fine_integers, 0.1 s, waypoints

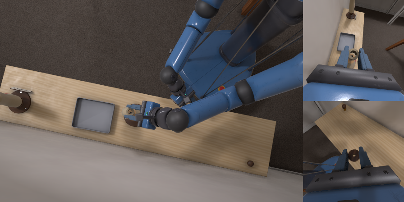R 412 97 119, -6 77 -64, 100 8 0, 32. L 641 -49 336, 49 -59 -64, -77 -64 0, 29. Base. Camera 608 40 1389, -5 -7 -100, -78 62 0
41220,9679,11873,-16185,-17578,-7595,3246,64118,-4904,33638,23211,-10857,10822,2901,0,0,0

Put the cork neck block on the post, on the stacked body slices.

41218,9776,11849,-16186,-17580,-7595,1786,64112,-4861,32909,23212,-10841,10834,1338,-25,-4,2
